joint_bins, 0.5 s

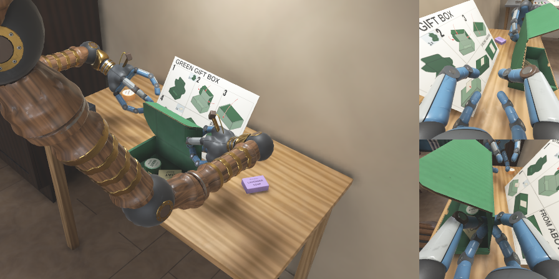R joints 17 22 -16 64 66 -87 38, 706 -69 138, 5 87 -50, 73 -37 -58, 9, tips 0 -16 174, 17 -1 175, 3 13 173, -11 -4 171. L joints 37 32 -34 56 79 -80 40, 778 218 166, 24 -84 -48, -61 -52 60, 64, tips 0 42 179, 42 0 179, 0 -42 179, -42 0 179. Torso joints 576. Base. Camera -106 -717 943, 65 47 -60, 62 -78 7

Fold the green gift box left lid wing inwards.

128 128 128 128 128 128 128 0 128 128 129 128 127 129 127 128 128 129 129 128 141 102 126 166 113 122 138 84 128 128 128 128 128 128 128 128 128 128 128 128 128 128 128 128
